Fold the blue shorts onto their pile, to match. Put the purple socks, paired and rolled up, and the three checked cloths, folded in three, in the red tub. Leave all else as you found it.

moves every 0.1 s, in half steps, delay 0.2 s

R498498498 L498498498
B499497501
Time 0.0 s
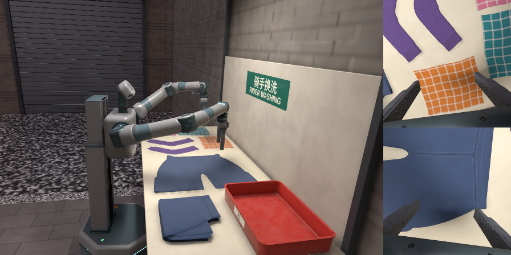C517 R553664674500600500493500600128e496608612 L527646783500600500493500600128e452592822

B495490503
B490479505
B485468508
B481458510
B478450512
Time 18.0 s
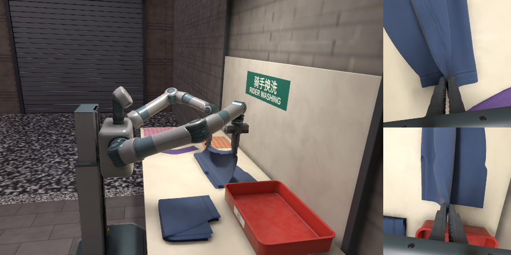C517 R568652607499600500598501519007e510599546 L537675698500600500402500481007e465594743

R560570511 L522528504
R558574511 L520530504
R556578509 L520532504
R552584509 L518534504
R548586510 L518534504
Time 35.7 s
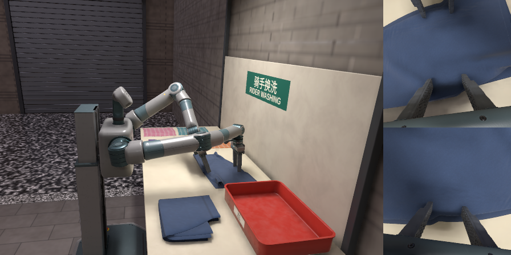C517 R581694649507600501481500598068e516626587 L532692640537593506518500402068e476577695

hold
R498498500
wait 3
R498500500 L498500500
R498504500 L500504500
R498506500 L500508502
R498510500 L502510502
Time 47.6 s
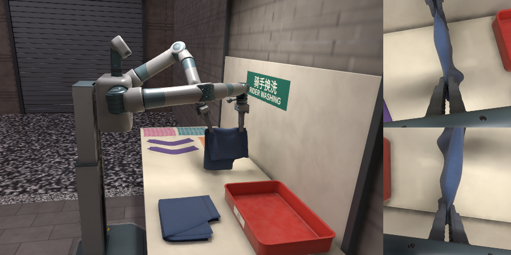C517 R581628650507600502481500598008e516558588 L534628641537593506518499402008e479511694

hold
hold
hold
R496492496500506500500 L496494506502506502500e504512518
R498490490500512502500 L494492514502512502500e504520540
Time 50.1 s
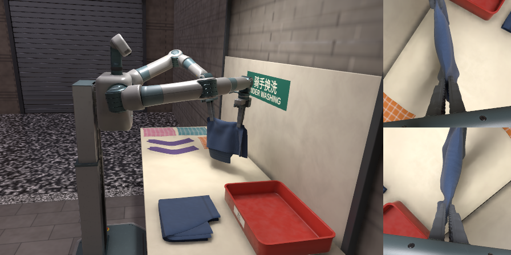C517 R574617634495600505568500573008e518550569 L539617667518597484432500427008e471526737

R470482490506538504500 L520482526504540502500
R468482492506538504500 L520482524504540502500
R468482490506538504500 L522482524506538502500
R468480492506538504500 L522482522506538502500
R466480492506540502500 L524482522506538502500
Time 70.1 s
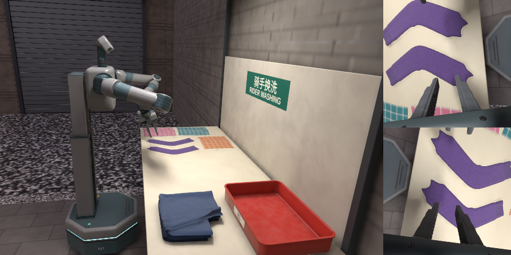C517 R434669735527594522592468523039e457587649 L423671781535593491408532478038e417582865

B500516500
B500511500
B501506500
hold
hold
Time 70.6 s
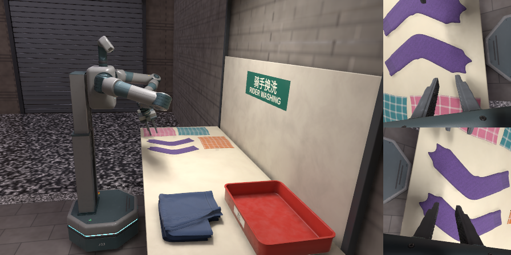C517 R432669742527594522592468523039e456587656 L422671789535593491408532478038e415582873

hold
hold
hold
hold
hold
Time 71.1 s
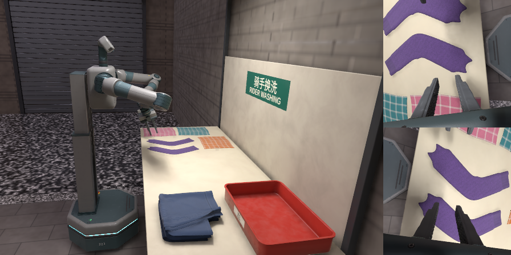C517 R433669742527594522592468523039e456587656 L422671789535593491408532478038e416582873

hold
R498500496498504502503 L516496494500498502500
R496500492496508504504 L536494488502496506500
R496504486494514508500 L564492479504492510500
R496506480492518512500 L586492471504490512503e536454458
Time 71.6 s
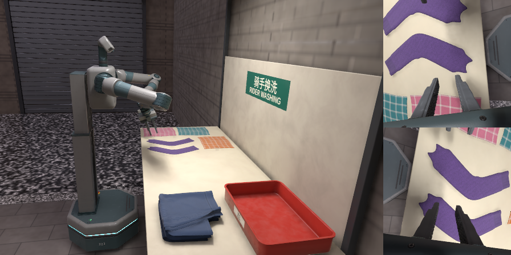C517 R432669742527594521593469521043e456587657 L424670788534594492408531477038e416581872

R498508476492522514500 L602490463504488514500
R498508476490524516503 L608492459504488516500
R498508478490524516500 L608492457506488516500
R498508482490524516500 L606494457506488516500
R500508486490524516500 L606494455506488516500
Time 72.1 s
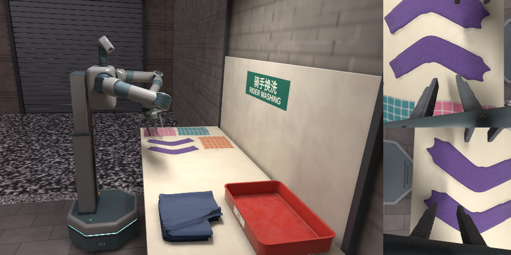C517 R432671738520597512597479509046e456587656 L443670782525597497407523471041e424573862

R500508488490524516503 L606494453504488516500e539490420
R500510490490524514500 L604496451502486514500e537494418
R498510494492524512500 L604498449502486512500e533506418
R500510496496524510500 L601502447500486510500e531518414
R500510498498524508503 L601504445498486508503e527526414
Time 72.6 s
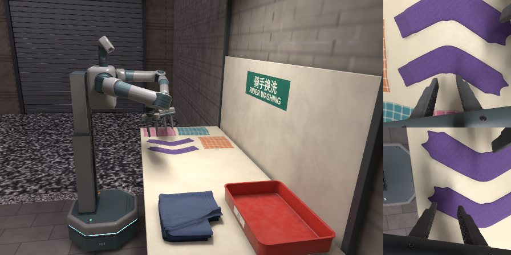C517 R433673735511599503599489494049e456587657 L464669773514599502408514464041e432571846

R502512498500524508500 L599510443496486508500e525532410
R504512498500522506500 L599514441496486506500
R508512500500522506500 L597518441496486506500
R508512500500522506503 L597522439498486506500
R510512502500522506500 L593524441498486506500
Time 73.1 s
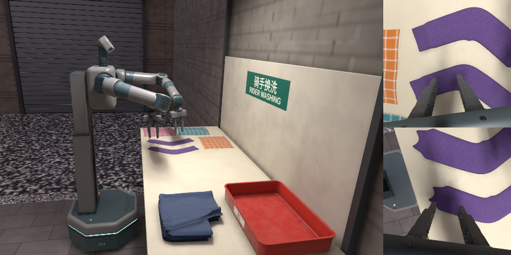C517 R434675735506600501597494478052e455589656 L484672761507600502411507455044e437576828

R510512502500522506500e498504498 L589526441498488506500
R510510502500518506500 L577524447498488504500
R508510502500516504500 L566522453498490502500
R506508504500512504500 L558516459498492500500
R504506504500510502500 L554504463498494496500e471544348
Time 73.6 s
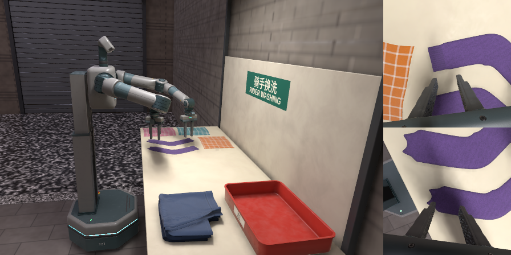C517 R436678735502600500594499465055e455590655 L502676749501600501415501447044e438586802

R504504504500508502500 L534508476498496500500e459542348
R500502502500506502500 L510512490e467534384
L492516502502498502500e477522430
R498498502
hold
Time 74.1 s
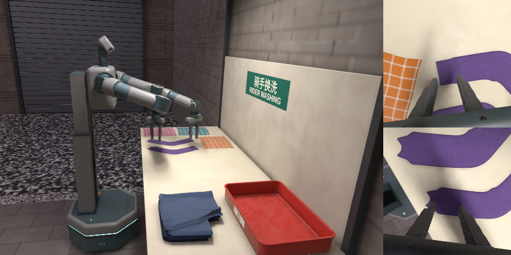C517 R437679735500600501592500460055e454591655 L509678744500600499417499445044e432592778

hold
hold
hold
hold
L490494506
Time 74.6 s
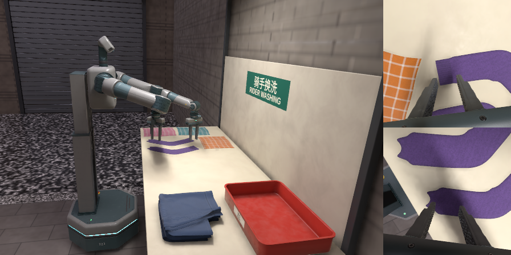C517 R437679735500600501592500460055e454591655 L509679744500600500417500444044e432593777

L490494506500500500500
R498498504 L490494508
hold
hold
hold
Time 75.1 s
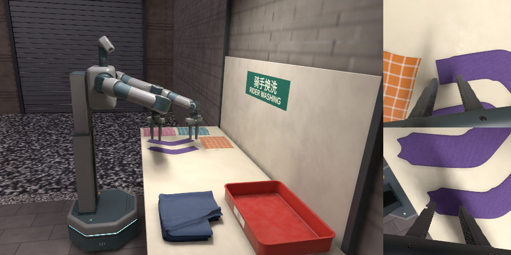C517 R437679735500600500592500460055e454591655 L509679745500600500417500444044e433593779

hold
R498506500e500508500 L492502504e496506484
R498520500e500522500 L492518504e496522484
R498540500e500540500 L492536502e494540480
R498554500e500554502 L492552502e494552478
R498558502e500560502 L492556504e494558480
R498552502e500556502 L492550504e496554488
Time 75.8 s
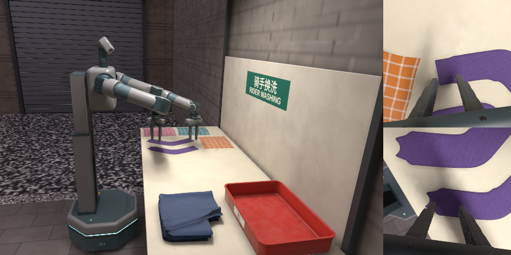C517 R437683735500600500592500460055e454596655 L509683745500600500417500444044e432598778

R498538502e500544500 L492534502e502544504
hold
hold
hold
L490498504
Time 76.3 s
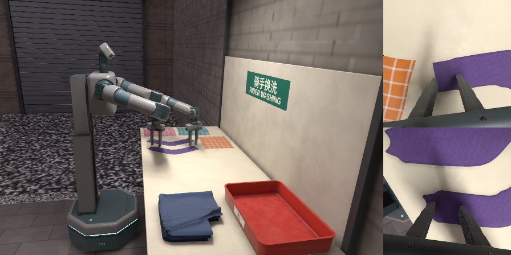C517 R437691735500600500592500460055e454603655 L509691744500600500417500444044e432605778

hold
hold
hold
R496504500 L490502502
R494508498 L488508500
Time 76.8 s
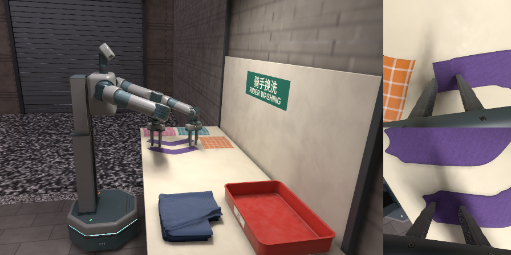C517 R437692735500600500592500460055e454604655 L509691745500600500417500444044e433605780

R492512496498500500500 L486512498
R492514494 L486514498
R492516494 L486514498
R492516494 L486514498
hold
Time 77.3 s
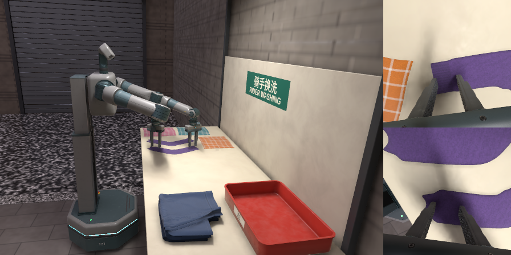C517 R436694734500600500592500460055e454605655 L508694744500600500417500444044e432607779

L488504500
hold
L492498504
hold
hold
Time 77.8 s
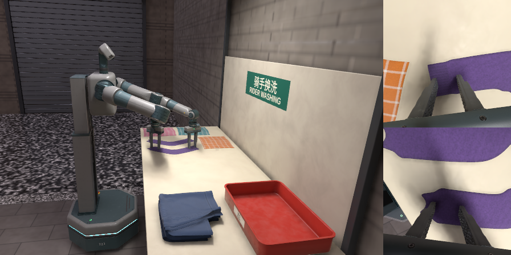C517 R436696734500600500592500460055e453606654 L507696743500600500417500444044e432608780

hold
hold
R498502502 L492498502
R498504502 L492500502
L492504502
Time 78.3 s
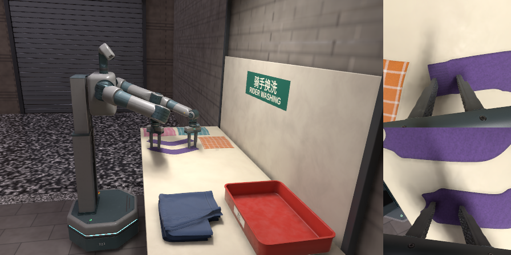C517 R436696734500600500592500460055e453606654 L507696743500600500417500444044e432608779

R498504502 L492504504
R498504502 L492504504
R498506502 L492504504
R498506502 L492504504
R498506500500500498495 L492504504500500500496
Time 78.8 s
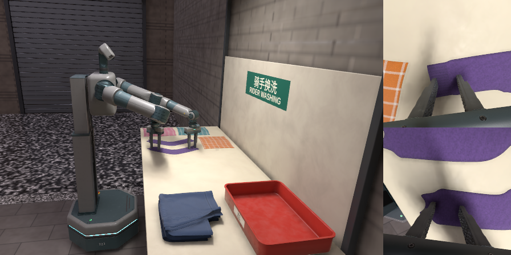C517 R436697734500600500592500460055e453607654 L507697743500600500417500444044e431608777

R500506500 L490502502
R502506498500500500493 L490502502500500500495
R504504498 L488502500
R506504496500500500494 L488502500498500500495
R508504496 L486502500
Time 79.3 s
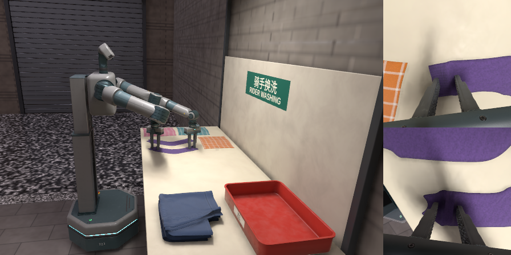C517 R436697734500600500592500460037e453607654 L507697743500600500417500444031e431608776

R508502496498500500494 L486502500500500500494
R508502496 L486502500
R508502496498500500493 L486502498500500500495
R508504496 L488502498
R508504496500500500494 L488502498498500502495
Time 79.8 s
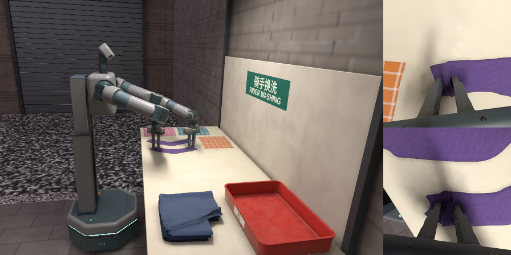C517 R438697733500600499592500460024e453607654 L506697742501600500417501445020e432609782

R508502496 L488502498
R508502494500500500494 L486502498500500502495
R508504494 L486504498500500500500
R506504496500500500496 L486502498500500500496
R506504496 L486502498
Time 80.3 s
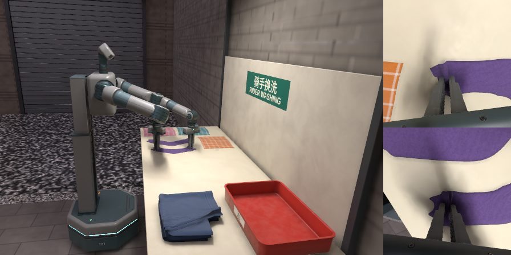C517 R439697732500600500592500460012e453606652 L505697742500600500417500444011e433609783

R506504496500500500495 L488502498
R508504496 L488504498
R506502496 L488504498
R504504498
R502504498
